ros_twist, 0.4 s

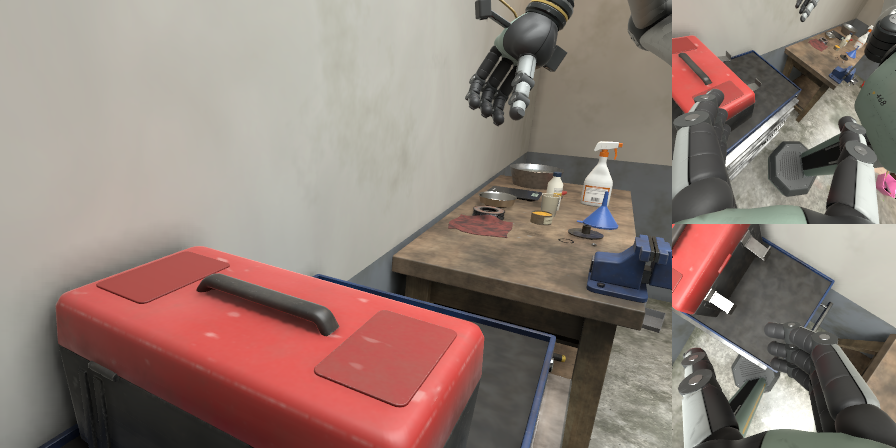R 315 -449 360, 48 -8 -88, -16 -99 0, 69, tips 0 -97 132, 23 -11 137, 0 -11 137, -23 -11 137. L 433 54 393, -19 -86 -47, -97 11 19, 126, tips 0 76 145, 23 -74 147, 0 -74 147, -23 -74 147. Camera 723 196 403, -26 -92 -30, -96 27 4

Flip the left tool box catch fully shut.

right_twist: {linear: {x: 0.020, y: 0.007, z: -0.045}, angular: {x: 0.05, y: 0.05, z: -0.02}}
right_gripper: {position: 0.062}
right_thumb: {thumb_x: 0.000, thumb_y: 0.001, thumb_z: -0.002}
right_index: {index_x: 0.000, index_y: -0.010, index_z: -0.015}
right_middle: {middle_x: 0.000, middle_y: -0.010, middle_z: -0.015}
right_ring: {ring_x: 0.000, ring_y: -0.010, ring_z: -0.015}
left_twist: {linear: {x: 0.000, y: 0.000, z: 0.000}, angular: {x: 0.00, y: 0.00, z: 0.00}}
left_gripper: {position: 0.126}
left_thumb: {thumb_x: 0.000, thumb_y: 0.000, thumb_z: 0.000}
left_index: {index_x: 0.000, index_y: 0.000, index_z: 0.000}
left_middle: {middle_x: 0.000, middle_y: 0.000, middle_z: 0.000}
left_ring: {ring_x: 0.000, ring_y: 0.000, ring_z: 0.000}
